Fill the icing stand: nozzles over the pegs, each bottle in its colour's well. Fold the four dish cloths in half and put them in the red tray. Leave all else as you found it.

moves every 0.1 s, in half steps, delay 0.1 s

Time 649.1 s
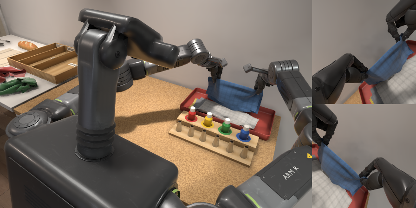C534 R607616441505596527530473591000t513539623i524549625m506554625r490543556l478542551e587587328 L568616463520596517431526433000t513459625i525452625m502451626r490457556l478458551e465591417

R500496502 L506492513504502499500
R500498502500502498500 L502494511
hold
hold
R496496497
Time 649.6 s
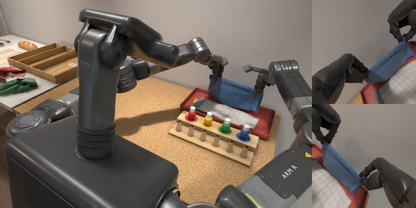C534 R608616442506596527531472591000t513539623i524549625m506554625r490543556l478542551e587587329 L570615466521596519430528434000t513459625i525452625m502451626r490457556l478458551e469590415

hold
hold
hold
hold
L494498497
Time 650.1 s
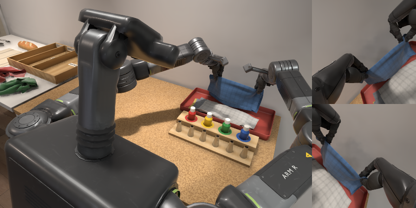C534 R607616442506596527531472591000t513539623i524549625m506554625r490543556l478542551e587587329 L570615466521596519430528434000t513459625i525452625m502451626r490457556l478458551e469590415

hold
hold
hold
hold
hold
